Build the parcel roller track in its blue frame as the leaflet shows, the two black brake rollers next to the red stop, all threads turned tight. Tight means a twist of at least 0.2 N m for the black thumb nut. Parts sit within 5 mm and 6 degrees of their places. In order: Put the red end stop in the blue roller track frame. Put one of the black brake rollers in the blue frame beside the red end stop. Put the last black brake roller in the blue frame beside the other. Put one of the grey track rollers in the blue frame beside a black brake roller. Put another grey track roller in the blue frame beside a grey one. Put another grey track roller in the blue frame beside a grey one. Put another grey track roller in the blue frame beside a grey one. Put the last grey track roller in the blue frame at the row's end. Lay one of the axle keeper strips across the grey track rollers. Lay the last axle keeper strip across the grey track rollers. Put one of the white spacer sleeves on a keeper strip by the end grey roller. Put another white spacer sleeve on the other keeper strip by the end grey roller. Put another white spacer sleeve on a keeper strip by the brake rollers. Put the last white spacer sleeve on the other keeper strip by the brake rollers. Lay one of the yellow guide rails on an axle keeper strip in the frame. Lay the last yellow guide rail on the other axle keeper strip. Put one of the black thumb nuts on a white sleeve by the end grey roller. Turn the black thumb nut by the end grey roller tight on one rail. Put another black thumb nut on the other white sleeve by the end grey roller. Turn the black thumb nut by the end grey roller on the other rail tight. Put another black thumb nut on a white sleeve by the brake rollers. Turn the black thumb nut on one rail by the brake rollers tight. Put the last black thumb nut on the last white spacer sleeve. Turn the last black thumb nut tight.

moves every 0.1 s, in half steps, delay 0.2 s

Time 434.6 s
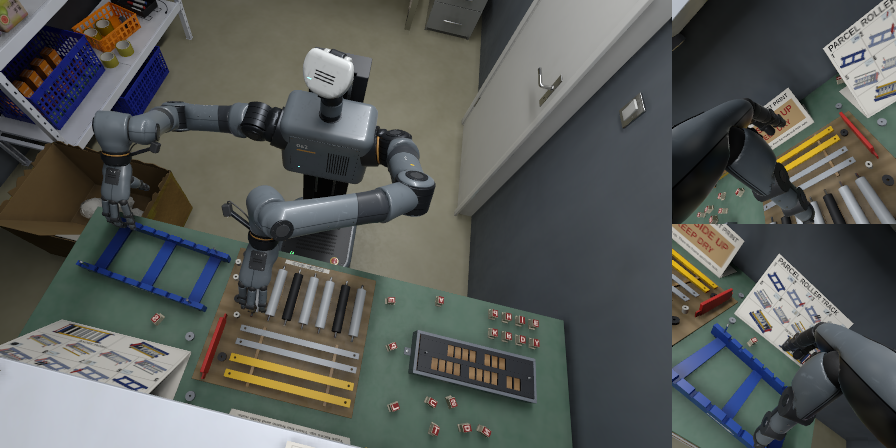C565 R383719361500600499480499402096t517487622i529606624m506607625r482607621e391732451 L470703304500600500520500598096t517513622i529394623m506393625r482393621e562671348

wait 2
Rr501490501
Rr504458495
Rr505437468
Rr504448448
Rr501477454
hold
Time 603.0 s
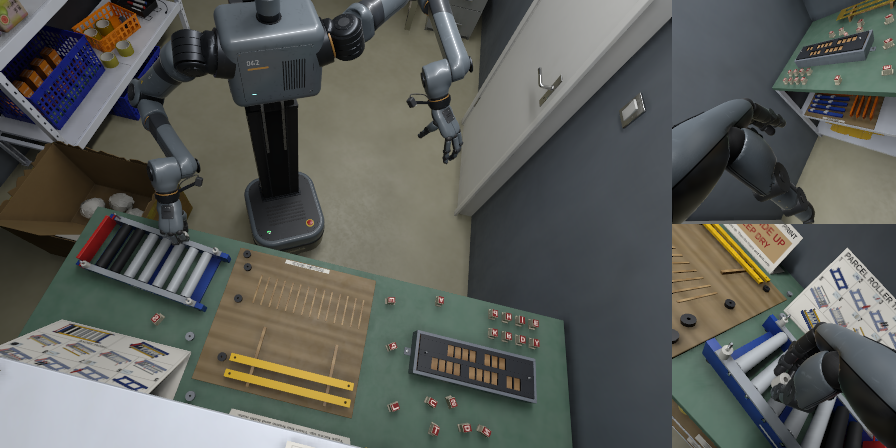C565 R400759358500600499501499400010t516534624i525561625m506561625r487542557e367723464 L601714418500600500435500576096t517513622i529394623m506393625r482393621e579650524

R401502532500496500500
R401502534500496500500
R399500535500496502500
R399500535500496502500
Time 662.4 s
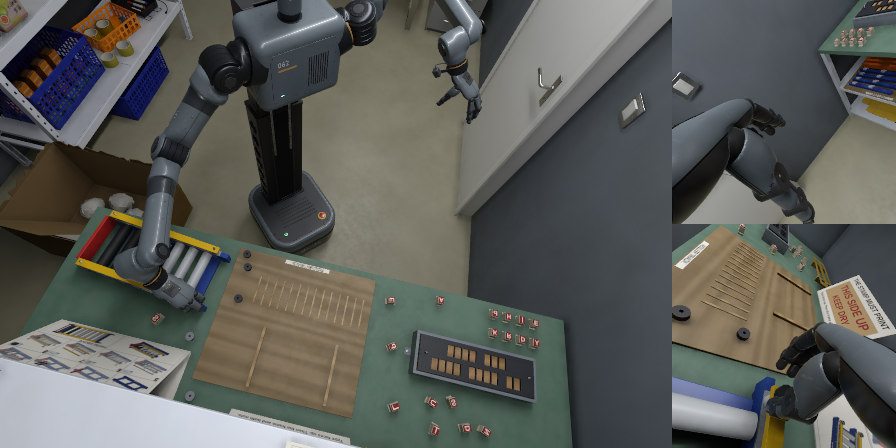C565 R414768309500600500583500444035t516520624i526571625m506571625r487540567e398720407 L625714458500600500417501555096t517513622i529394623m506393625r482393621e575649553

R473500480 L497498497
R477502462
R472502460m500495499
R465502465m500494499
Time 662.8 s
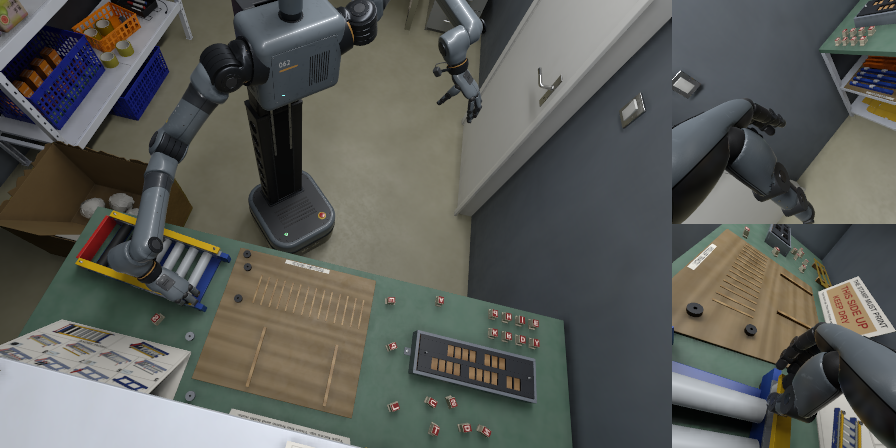C565 R409768311500600500583500445034t517523623i526571625m506576626r487540567e395720411 L626715458500600500416500555096t517513622i529394623m506393625r482393621e575649554

R466500471
R506500472m500499500
R550500476i499493499m500501500 L498498500
R555500497 L500500500
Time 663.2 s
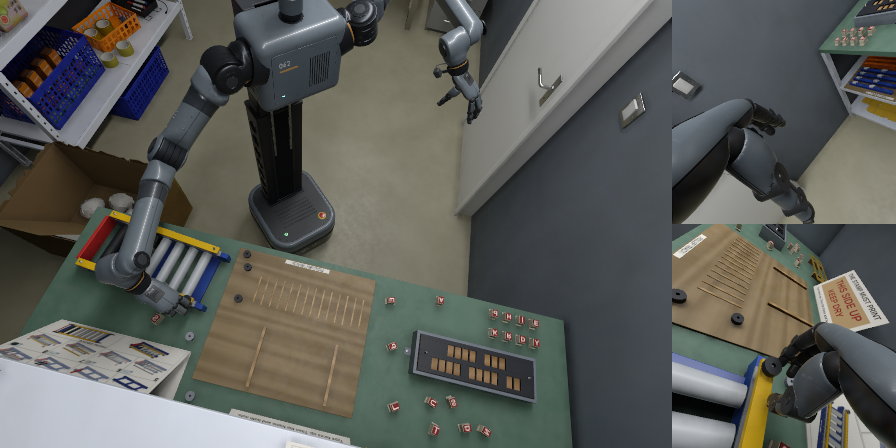C565 R404768304500600500583500445034t517522623i526576625m506570625r487540567e398716403 L626715458500600500416500555096t517513622i529394623m506393625r482393621e575649554

R532500523i500499500
R525500535i500501500
R527500537 L499500506
R501498547t504507500
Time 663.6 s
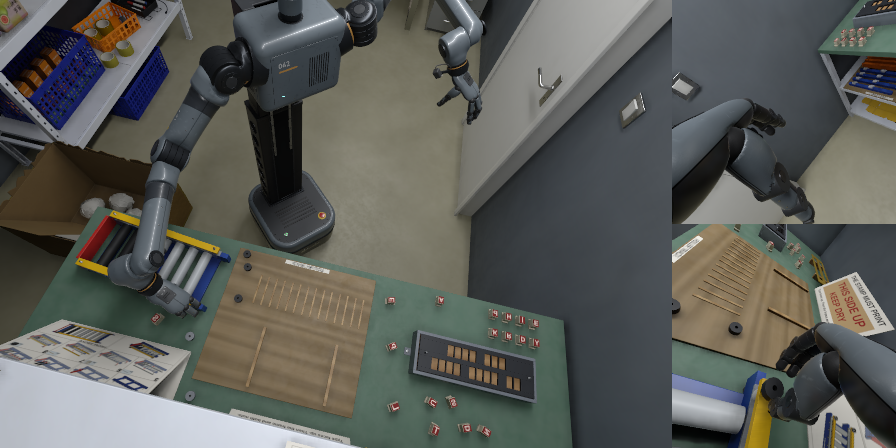C565 R412768305499600500583501444037t514518623i526570625m506572625r487540567e399718403 L626715457500600500417500555096t517513622i529394623m506393625r482393621e575649553

R469498551t503507500
R464502521t501502500
R473502482t500499500 L497498497
R476500461t499498500
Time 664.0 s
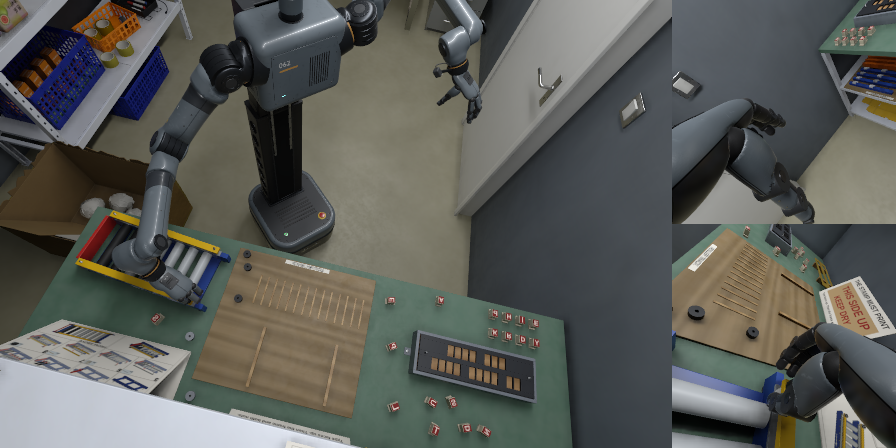C565 R411768314500600500583500444032t518524624i526571625m506572625r487540567e395721413 L626715458500600500417500555096t517513622i529394623m506393625r482393621e575649554

R472502460m500495499
R465502465m500494499
R466500471m500496499 L498498500
R506500472i499494500m500499500
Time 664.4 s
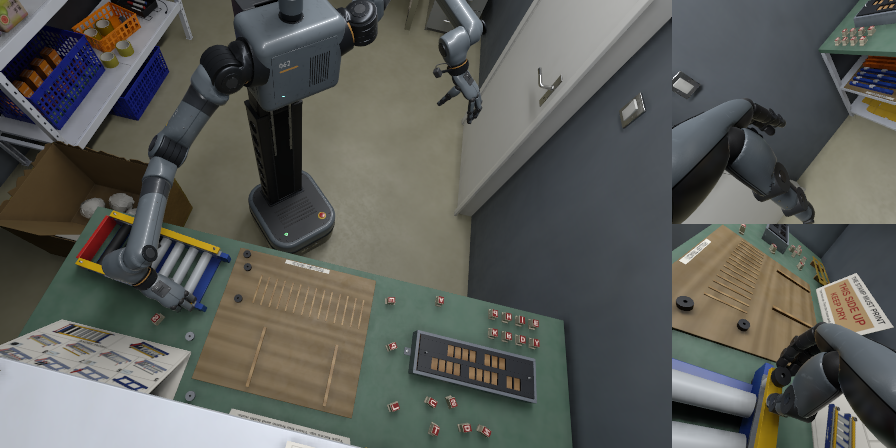C565 R407768307500600500583500445035t517522624i526575625m506572625r487540567e397718407 L626715458500600500416500555096t517513622i529394623m506393625r482393621e575649554

R550500476i499493499m500501500
R553500498
R532500523i500500499 L502502501
R525500535i500501500
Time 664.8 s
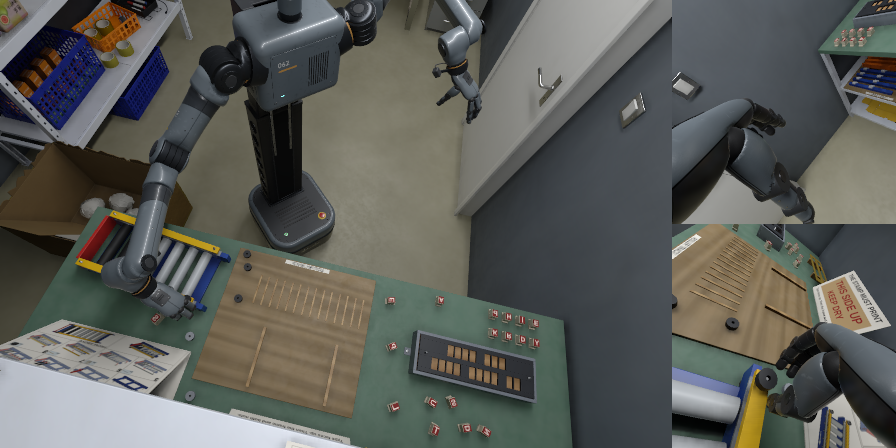C565 R410768302500600500583500444032t517522624i526571625m506571624r487540567e400716400 L625714457500600500417500555096t517513622i529394623m506393625r482393621e575649554

R527500537t504505500
R501500547t505507500 L501500504
R469498551
R464500521t500501500
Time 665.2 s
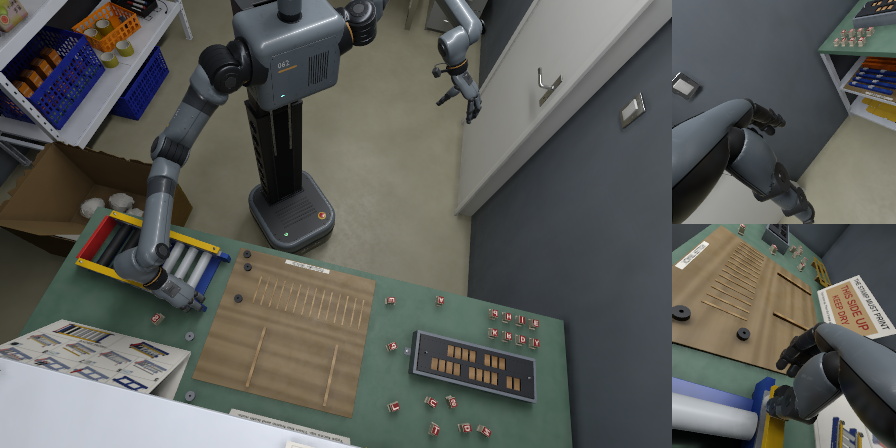C565 R414768309500600500583500444035t516520624i526571624m506571624r487540567e398720407 L625714458500600500417501555096t517513622i529394623m506393625r482393621e575649553

R473500482
R476502461t499499500 L499500496
R469502458m500496499
R462502464m500494499 L497498495
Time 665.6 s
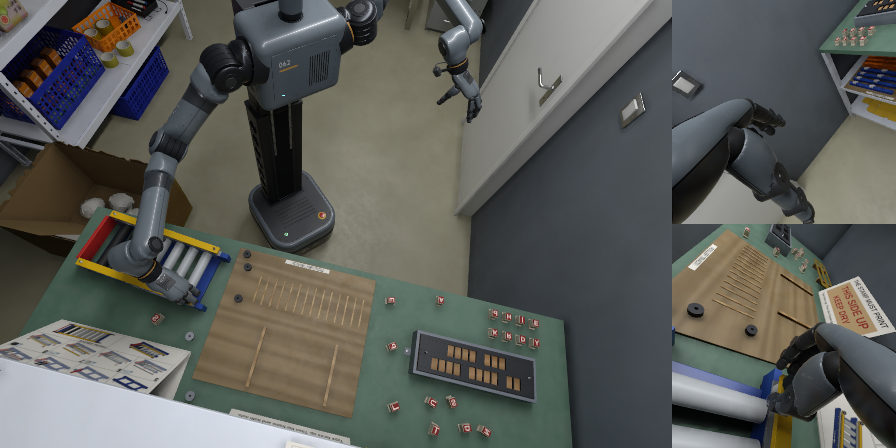C565 R409768312500600500584500445034t517523624i526571624m506576625r487540567e395720411 L626715459500600500416500555096t517513622i529394623m506393625r482393621e575649554

R466500469 L495498497
R506500472m500499500
R550500476i499493500m500501500 L498498500
R553498498i500497500 L502500501
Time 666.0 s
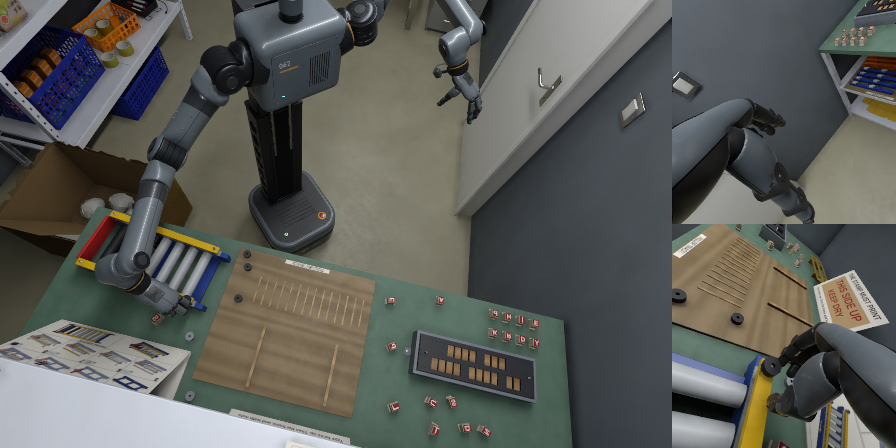C565 R404768304500600500583500445034t517522624i526575625m506571624r487540567e398716402 L626715457500600500417500555096t517513622i529394623m506393625r482393621e575649554

R532498523i500499500 L505502503
R527500535i500501500 L501500504
R529502534t506502500 L499498506
R505500521t509506500
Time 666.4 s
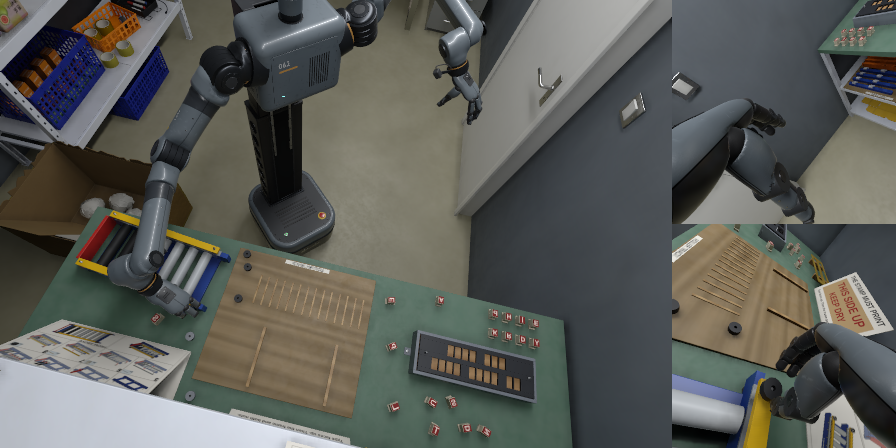C565 R412768305499600500583501444035t510519623i526570625m506572624r487540567e399718403 L626715457500600500417500555096t517513622i529394623m506393625r482393621e575648553

R479500505t507508499
R474502496t502504499
R485504496t499500500
R489502498 L495498497
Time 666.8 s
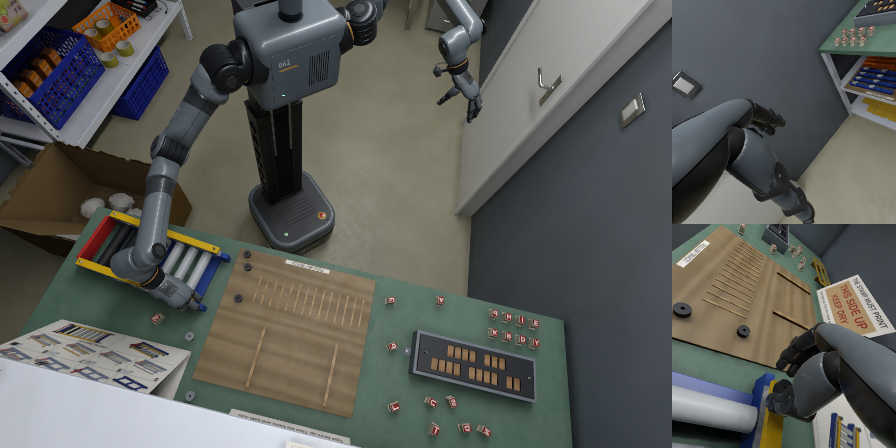C565 R411768308500600500583500444032t519523623i526571625m506572624r487540567e397720407 L626715458500600500417500555096t517513622i529394623m506393625r482393621e575648554

hold
L500500502
Rt499500500
Rt499502500i500497500m500498500
